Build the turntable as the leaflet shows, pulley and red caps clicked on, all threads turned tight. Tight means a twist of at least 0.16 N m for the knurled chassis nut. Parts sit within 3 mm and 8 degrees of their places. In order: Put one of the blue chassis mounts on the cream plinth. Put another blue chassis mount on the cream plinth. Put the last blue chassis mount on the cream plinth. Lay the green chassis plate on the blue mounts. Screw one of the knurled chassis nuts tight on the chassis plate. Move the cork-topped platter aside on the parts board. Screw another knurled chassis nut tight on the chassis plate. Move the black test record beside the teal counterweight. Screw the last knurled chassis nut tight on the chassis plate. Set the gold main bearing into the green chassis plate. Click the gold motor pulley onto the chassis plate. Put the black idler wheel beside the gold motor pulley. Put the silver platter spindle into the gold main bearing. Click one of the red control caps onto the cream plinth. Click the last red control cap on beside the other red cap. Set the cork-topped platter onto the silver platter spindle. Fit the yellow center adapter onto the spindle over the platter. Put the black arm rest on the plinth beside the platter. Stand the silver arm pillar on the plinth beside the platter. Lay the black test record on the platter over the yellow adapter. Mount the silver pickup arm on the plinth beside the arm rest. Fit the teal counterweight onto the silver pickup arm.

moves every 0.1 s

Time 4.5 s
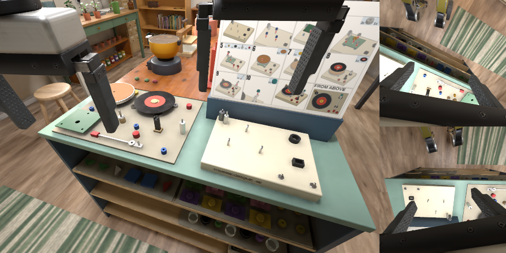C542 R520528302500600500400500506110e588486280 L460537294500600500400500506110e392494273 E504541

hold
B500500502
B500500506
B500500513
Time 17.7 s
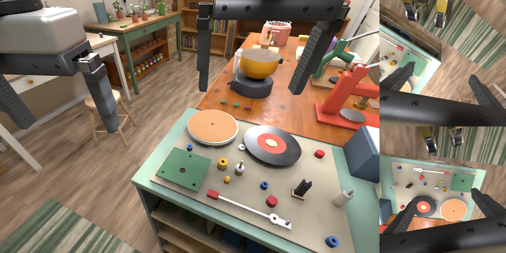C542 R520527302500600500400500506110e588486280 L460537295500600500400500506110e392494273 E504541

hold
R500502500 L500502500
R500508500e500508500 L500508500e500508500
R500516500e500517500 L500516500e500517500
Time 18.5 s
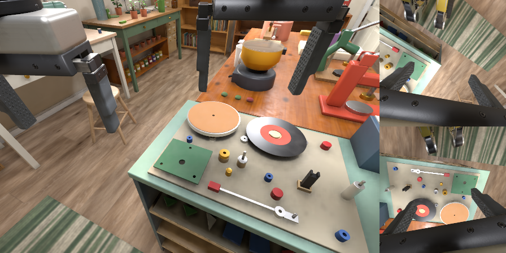C542 R520527302500600500400500506110e588485280 L460537295500600500400500506110e392494273 E504542

hold
hold
hold
hold
E497501
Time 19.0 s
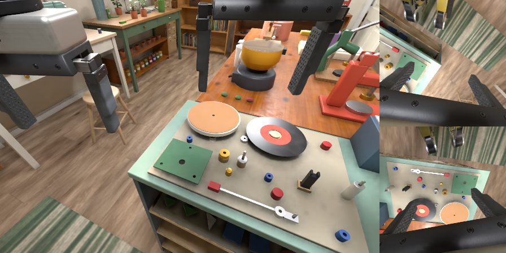C542 R520528302500600500400500506110e588486280 L460537295500600500400500506110e392494273 E504541

E479504
E448509
E415515
E394519
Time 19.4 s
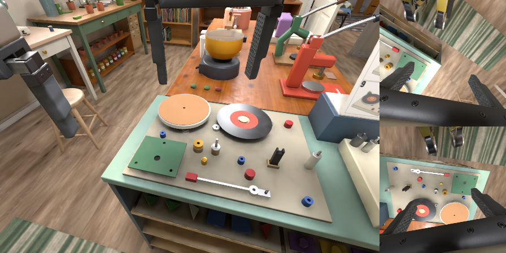C544 R502527305500600500402500482110e573485299 L446536284500600500402500482110e385494247 E490544

E392520
E411517
E444510
hold
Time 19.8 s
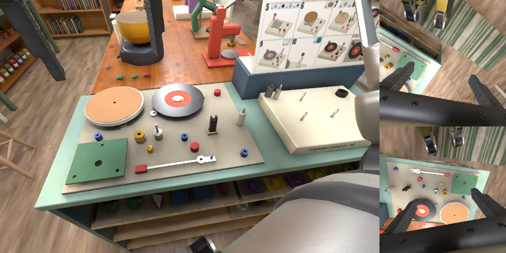C548 R476525302500600500414500449110e544483321 L430535262500600500414500449110e386492206 E469548

hold
hold
hold
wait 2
R496506502500501500460 L496505497500496500500
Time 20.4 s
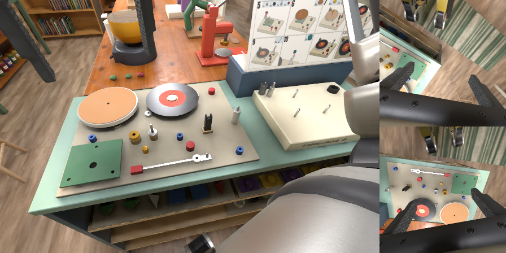C548 R474525301500600500415500447110e542483322 L430535260500600500415500447110e387492203 E468548

R492513505500502500460 L490512493500491500500
R484523509500504500460 L482521487500484500500
R477532513500506500500 L474529481500478500500
R472539516500507500500 L468534477500474500500
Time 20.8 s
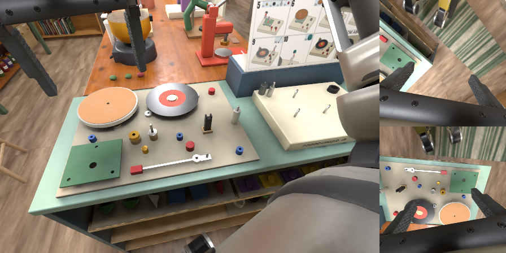C548 R468535305500600500412500452102e537487324 L422544255500600500430500429110e384500194 E468548

R470542517500508500460e476516504 L465534474500473500500
R470543517500508500460e475517503 L462527473500472500500
R470543518501508501467e474520503 L460515473500472500500
R470544518501508501500e473522502 L461497477499470500500
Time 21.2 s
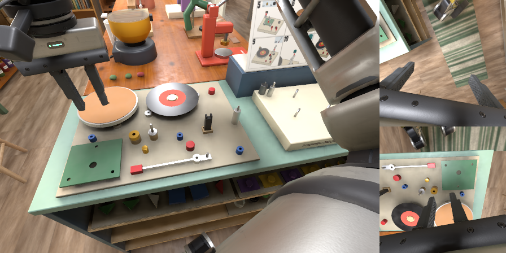C548 R454554313500600500407500463029e525495326 L406555243501600501465501406110e384517176 E468548

R470544518500508501500e472523500 L464482482499468501500
R470543518500508500500 L474480489500475501500
R470543518500507500500 L485485494500485501500
R471540517501507501500 L493492498499493500500
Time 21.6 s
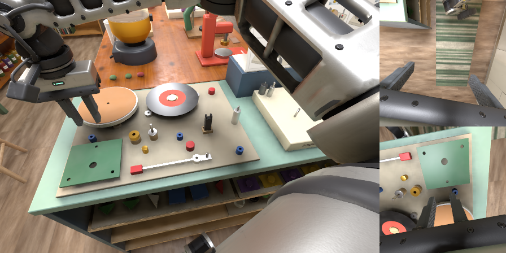C548 R441573321501600499403501474029e512507325 L394549237500600500502500400110e386521171 E468548

R475536514501507501500
R484527509
R492517505500502501500
R497508503
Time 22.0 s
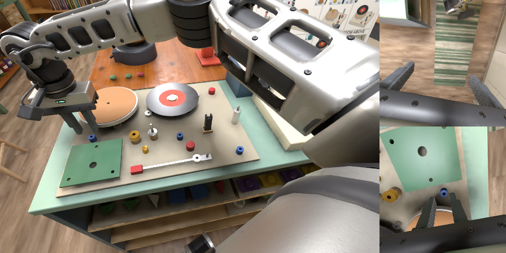C548 R434585325500600500402500481029e504516323 L394548237501600500504500400110e386521171 E468548

hold
hold
hold
R500507499
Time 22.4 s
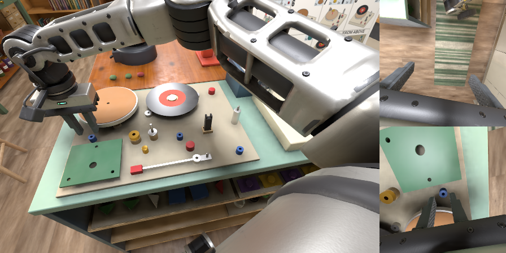C548 R434586325500600500402500481029e504516323 L394548237501600500503500400110e385521171 E468548

R499515498
R499518498
R499516499
R500510500500499500500
